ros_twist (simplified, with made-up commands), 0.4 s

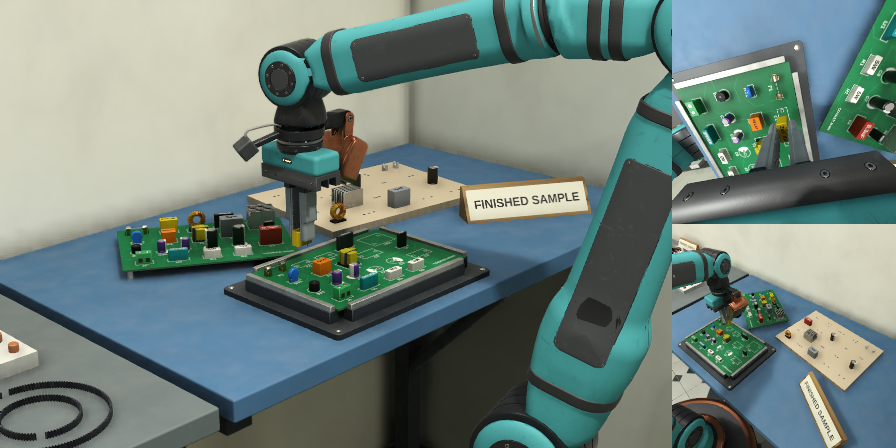R 413 58 79, 0 0 -100, 100 -8 0, 12. Base. Camera -585 1161 601, 61 -72 -33, -77 -64 -1

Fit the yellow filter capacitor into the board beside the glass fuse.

twist: {linear: {x: 0.000, y: 0.000, z: -0.045}, angular: {x: 0.00, y: 0.00, z: 0.00}}
gripper: {position: 0.008}
cmd_vel: {linear: {x: 0.000, y: 0.000}, angular: {z: 0.000}}
